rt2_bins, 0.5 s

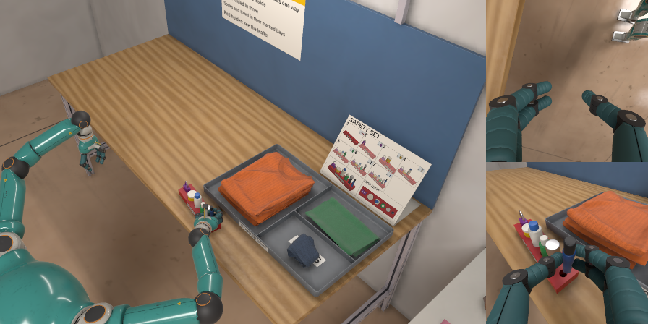R 692 -173 121, 78 42 -46, 50 -86 7, 9, tips 0 -12 144, 12 13 146, -12 14 146. L 580 364 181, 0 0 -100, -99 -11 0, 42, tips 0 30 146, 12 -29 147, -12 -29 147. Base. Camera -196 -975 1488, 59 43 -68, 58 -81 -1

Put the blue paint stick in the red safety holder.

0 129 134 105 135 117 129 255 128 128 128 128 128 128 128 128 128 128 128 128 128 128 128 171 128 128 128 128 128 128 128 128 128 128 128 128
